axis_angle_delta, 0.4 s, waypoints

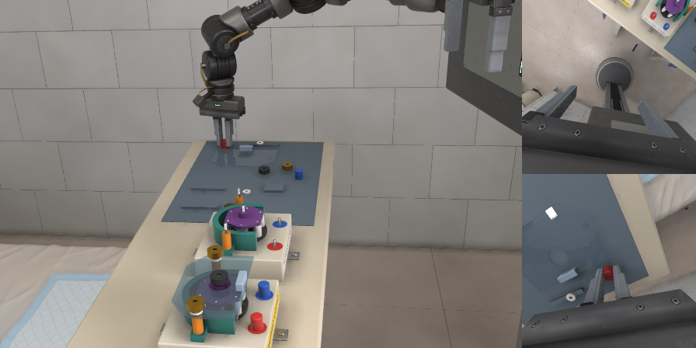R 537 -592 20, 0 0 -100, 84 -54 0, 16. L 256 142 403, 0 0 -100, 0 -100 0, 110. Base. Camera 684 932 623, -14 -90 -42, -98 18 -4

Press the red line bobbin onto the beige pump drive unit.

right position: -0.1 2.5 4.4; rotation: 0.01 -0.04 -1.00 2.6; gripper: 0.0
base: 0.0 0.0 0.0
